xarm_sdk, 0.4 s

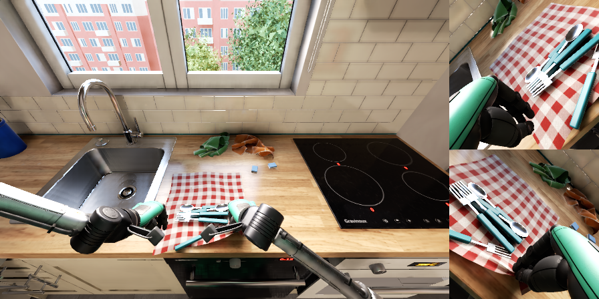R 336 -31 207, -3 3 -100, 98 20 -2, 0, tips 13 42 125, 22 48 125, 3 51 126, -13 47 122, -28 49 110. L 332 193 205, -3 -3 -100, -98 21 2, 1, tips 14 -40 124, 22 -56 127, 4 -55 126, -13 -56 122, -28 -58 110. Base. Head 0 39. Camera 90 0 714, 77 0 -64, 0 -100 0
right.set_servo_cartesian([336.4, -31.1, 207.2, -178.7, -1.9, 101.7])
right.set_gripper_position(0)
right.move_thumb(12.7, 42.3, 124.6)
right.move_index(22.3, 48.0, 124.9)
right.move_middle(2.8, 51.3, 125.6)
right.move_ring(-12.6, 47.4, 122.0)
right.move_little(-28.1, 49.3, 109.7)
left.set_servo_cartesian([331.6, 193.1, 205.0, 178.6, -1.9, -101.9])
left.set_gripper_position(6)
left.move_thumb(14.4, -39.6, 124.0)
left.move_index(22.2, -55.7, 126.6)
left.move_middle(4.1, -54.8, 125.9)
left.move_ring(-12.7, -55.7, 122.0)
left.move_little(-28.0, -57.8, 109.6)
base.move(0.0, 0.0, 0.0)
head.move(0.0, 38.9)

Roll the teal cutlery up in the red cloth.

right.set_servo_cartesian([336.3, -31.2, 207.2, -178.7, -1.9, 101.7])
right.move_thumb(18.1, 71.2, 110.4)
right.move_index(19.4, 33.6, 118.3)
right.move_middle(4.8, 43.2, 121.6)
right.move_little(-28.0, 49.3, 109.7)
left.set_servo_cartesian([319.1, 185.9, 194.3, 178.6, -2.0, -102.4])
left.set_gripper_position(275)
left.move_thumb(14.4, -23.6, 124.4)
left.move_index(21.7, -69.8, 125.6)
left.move_middle(4.1, -69.8, 125.1)
left.move_ring(-12.7, -69.6, 121.6)
left.move_little(-28.0, -70.8, 109.6)
head.move(0.2, 39.0)
